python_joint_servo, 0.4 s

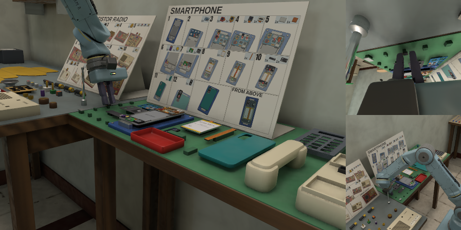R joints -4 37 19 99 -55 69 -66, 561 91 24, 0 -34 -94, 100 0 0, 12. Torso joints 389. Camera 104 -597 222, 70 66 -28, 69 -72 4
arm.servo_j([-0.075, 0.649, 0.333, 1.733, -0.958, 1.196, -1.145])
arm.gripper.move(0.012)
torso.move(0.389)

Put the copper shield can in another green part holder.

arm.gripper.move(0.024)
